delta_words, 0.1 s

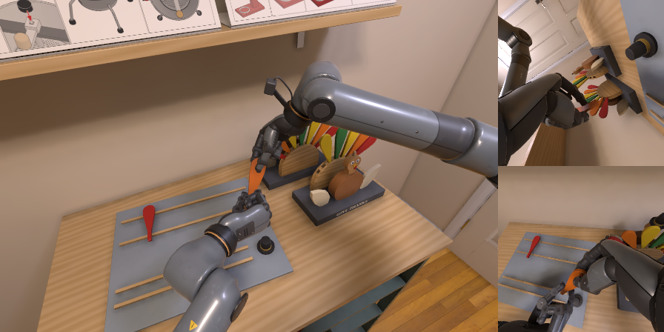R 3 361 434, -42 76 -49, -23 43 87, 3, tips 17 36 123, 24 56 124, 6 55 124, -13 40 64. L -19 417 385, -5 13 99, -100 1 -6, 3, tips 16 -34 124, 25 -61 125, 6 -45 64, -14 -43 56. Camera 592, -3 64 77, 100 5 0

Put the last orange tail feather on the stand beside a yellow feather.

R right 0 close 3t501513496i499492497m500494497r500500498 L right 0 open 4t501505500i501496500m500500501r500500501
